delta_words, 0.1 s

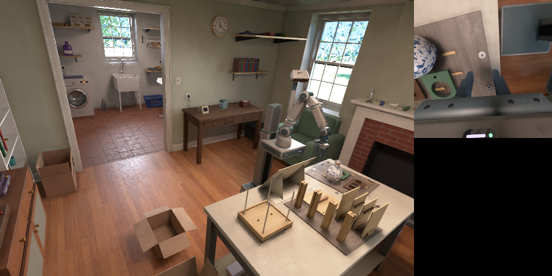R 1046 902 1719, 0 100 -1, -49 1 87, 38. Base. Camera 1062, 2 42 91, 100 -5 0

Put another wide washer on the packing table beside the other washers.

R down 53 tipaway 0
